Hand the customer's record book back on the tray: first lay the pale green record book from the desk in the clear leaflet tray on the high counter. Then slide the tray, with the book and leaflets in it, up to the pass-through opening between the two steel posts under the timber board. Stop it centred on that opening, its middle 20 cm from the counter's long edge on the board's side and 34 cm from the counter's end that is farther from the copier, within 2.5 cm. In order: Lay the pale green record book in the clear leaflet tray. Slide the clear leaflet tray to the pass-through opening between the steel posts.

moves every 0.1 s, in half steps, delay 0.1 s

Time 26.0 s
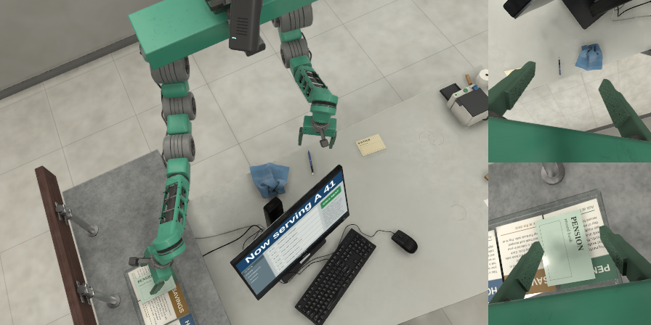C564 R376858319450584477459500591087e404829425 L525865440492600494401493514104e511839529

R474506548499502504460
R475508544499502504460
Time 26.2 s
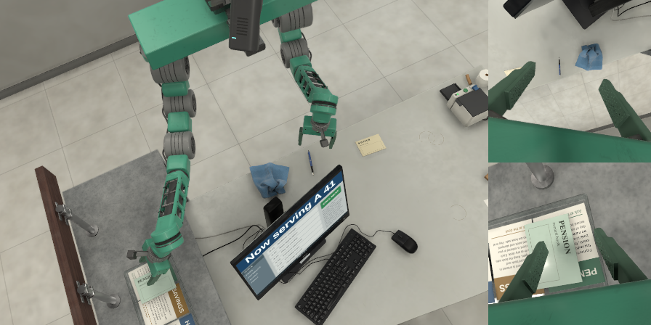C564 R373858325449583477459500591069e404833430 L525865441492600494401493514104e511839529

R480512537499500504462
R487516523
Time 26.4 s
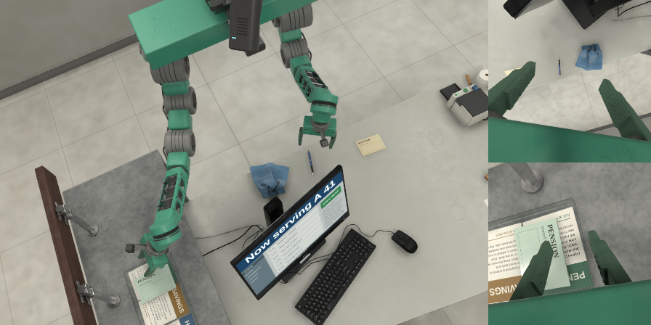C564 R371859329448582476459501591051e403836434 L525865441492600494401493514104e511839529

R493518512
R497520503
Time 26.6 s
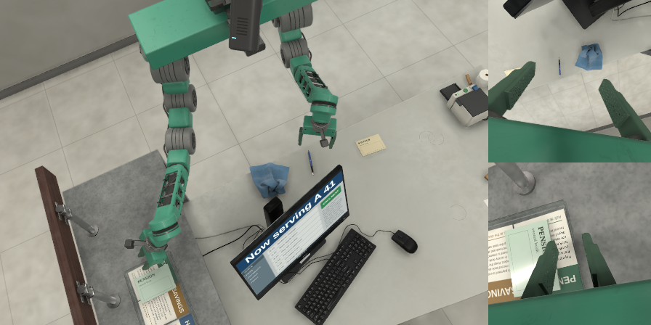C564 R369861332447582476459501591033e402839437 L525865441492600494401493514104e511839529

R499522502
R500522500
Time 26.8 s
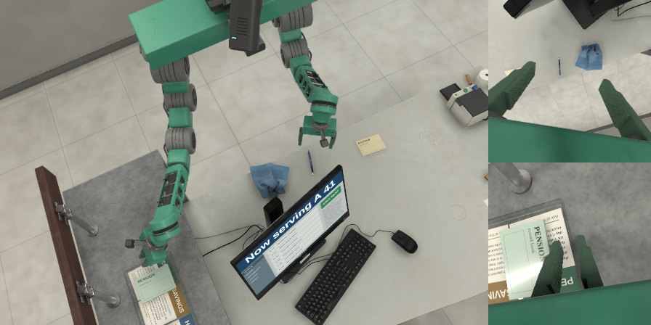C564 R369863333447582476459501591022e402840438 L525865440492600494401493514104e511839529

R500518500
R500512500
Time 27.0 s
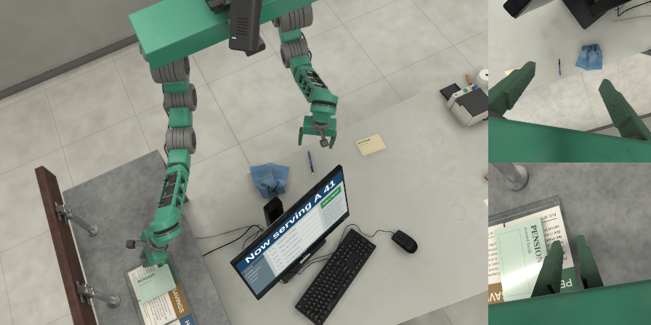C564 R369865333447582476459500591022e402840439 L525865441492600494401493514104e511839529

hold
hold
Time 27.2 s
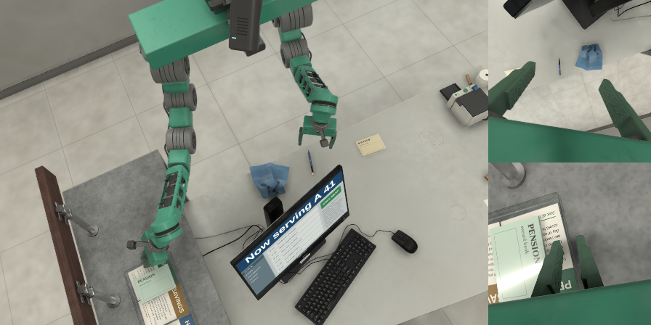C564 R369867333447582476459500591022e402841439 L525865441492600494401493514104e511839529

R500500500500500500478
hold
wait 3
